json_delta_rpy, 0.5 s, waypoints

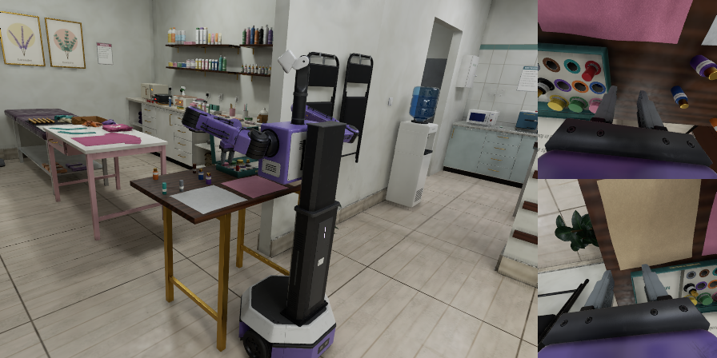R 329 -359 182, 0 0 -100, 0 100 0, 50. L 470 65 98, 26 -4 -96, 14 99 -1, 37. Base. Camera -880 1212 579, 63 -71 -31, -73 -68 7

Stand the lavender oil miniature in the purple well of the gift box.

{"right": {"position": {"x": 0.0, "y": 0.0, "z": 0.2}, "rotation": {"roll": -0.1, "pitch": 0.0, "yaw": 0.0}}, "left": {"position": {"x": -30.9, "y": 142.2, "z": -3.7}, "rotation": {"roll": 0.3, "pitch": 0.2, "yaw": 7.5}, "grip": 0.44}, "base": {"forward": 0.1, "left": 0.0, "turn_left": 0.0}}
